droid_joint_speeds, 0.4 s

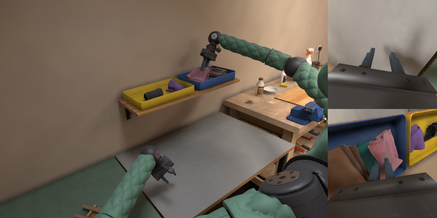R joints 101 42 -82 66 117 -94 29, 950 -313 467, 0 48 -88, 0 88 48, 13. L joints 53 62 -64 121 90 -70 50, 634 220 81, -1 -47 -88, 3 88 -47, 43. Torso joints 650. Camera -49 678 856, 75 -50 -43, -57 -82 -6

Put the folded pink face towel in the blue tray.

[-0.06, 0.07, -0.02, 0.01, 0.09, 0.09, -0.09, 0.91, 0.00, 0.00, 0.00, 0.00, 0.00, 0.00, 0.00, 0.61, -0.002]
